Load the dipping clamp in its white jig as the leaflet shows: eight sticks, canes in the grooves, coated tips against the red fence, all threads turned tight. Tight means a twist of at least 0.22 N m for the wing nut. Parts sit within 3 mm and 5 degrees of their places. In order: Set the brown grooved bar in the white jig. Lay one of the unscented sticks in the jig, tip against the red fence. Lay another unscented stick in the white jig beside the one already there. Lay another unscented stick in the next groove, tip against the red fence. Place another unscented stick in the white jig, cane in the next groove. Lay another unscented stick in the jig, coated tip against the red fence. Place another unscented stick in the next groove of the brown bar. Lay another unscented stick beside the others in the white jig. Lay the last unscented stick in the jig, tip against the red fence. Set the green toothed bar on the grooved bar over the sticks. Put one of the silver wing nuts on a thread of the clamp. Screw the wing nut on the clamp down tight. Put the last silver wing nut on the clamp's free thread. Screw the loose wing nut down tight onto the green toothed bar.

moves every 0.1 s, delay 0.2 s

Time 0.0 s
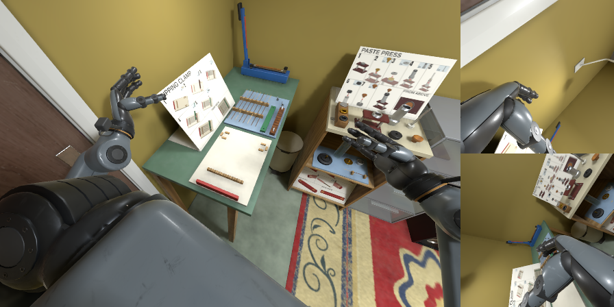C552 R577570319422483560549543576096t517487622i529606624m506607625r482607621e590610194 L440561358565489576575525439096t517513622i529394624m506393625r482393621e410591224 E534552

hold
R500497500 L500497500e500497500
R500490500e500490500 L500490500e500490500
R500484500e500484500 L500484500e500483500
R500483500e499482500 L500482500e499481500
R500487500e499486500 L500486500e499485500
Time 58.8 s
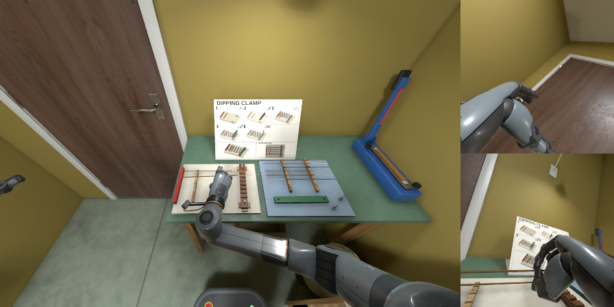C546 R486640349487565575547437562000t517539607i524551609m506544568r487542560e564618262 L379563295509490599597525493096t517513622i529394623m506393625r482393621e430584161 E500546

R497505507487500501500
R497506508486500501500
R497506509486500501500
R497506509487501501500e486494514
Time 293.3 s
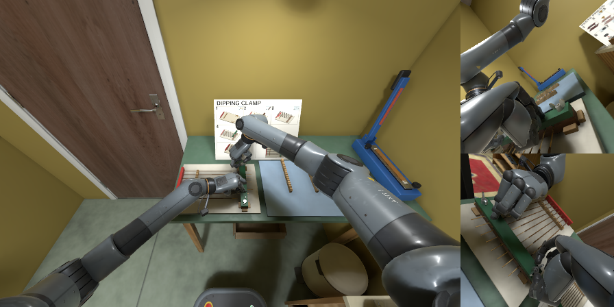C546 R513650375522597507406523473007t517530607i525563609m506544574r487540567e564577301 L512649338558579519425561473000t523456581i524450625m506456575r487460567e411614252 E500546

R504501499500539504500t501500500 Li500501499
R505501499501550505500 Li500501499
R505502498502553505500 Li500501499
R504502498503552504500 Li500501499
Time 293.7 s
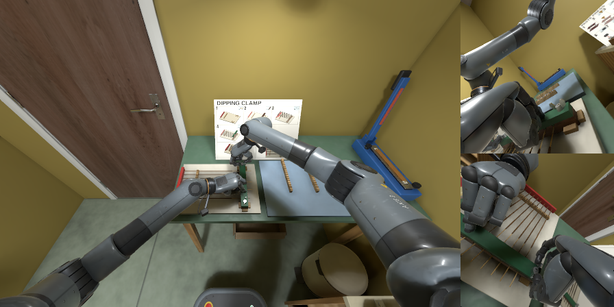C546 R513650375520598498403520512008t516529607i525563609m506544574r487540567e573581297 L512649338558579519425561473000t523456581i524450625m506456575r487460567e412614252 E500546

R502502498503550503500 Li500501499
R501502498504550503500t502501501 Li500501499
R501502497504551502500 Li500501499
R501502497504555501500e473519498 Li500501499
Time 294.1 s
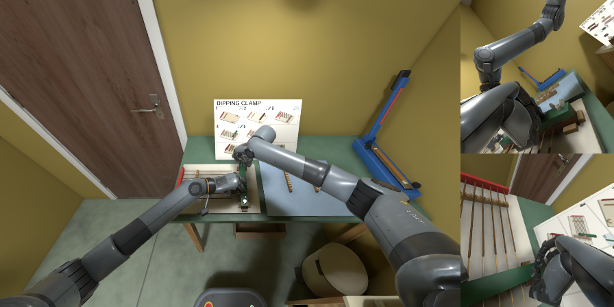C546 R514650375509599489438514578008t517529607i525563609m506544574r487540567e584588290 L512649338558579519425561473000t523456581i524450625m506456575r487460567e412614252 E500546

R500502497505558499500t501501500 Li500501499
R499502496505559497500 Li500501499
R498502496504559497500t501501499 Li500501499
R498502496503558496500e431495516 Li500501499
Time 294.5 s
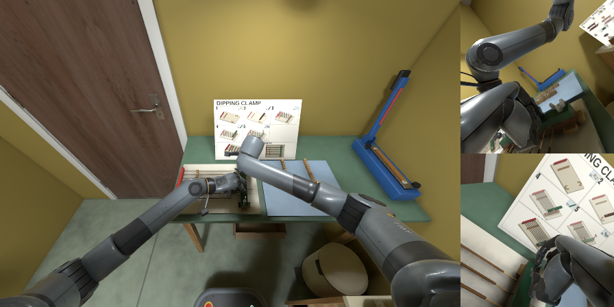C546 R514650374498600493514507599007t518530608i525563609m506544574r487540567e578597286 L512649338558579519425561473000t523456581i524450625m506456575r487460567e411614252 E500546

R498502495501556496500e428483518 Li500501499
R497502494499552497500e430469521 Li500501499
R497501493499543498500e439462521 Li500501499
R500497495500525498500e459469516 Li500501499
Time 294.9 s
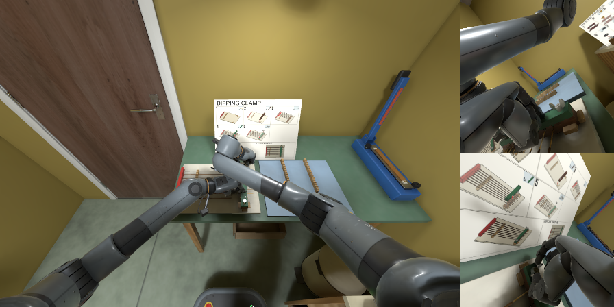C546 R514650374498600499584502554007t517530608i525563609m506544574r487540567e555599289 L512649338558579519425561473000t523456581i524450625m506456575r487460567e412614252 E500546

R502495497499503499500 Li500501499
R503493498499481500500 Li500501499
R503492499500466500500 Li500501499
R503493500500457501500t499500500
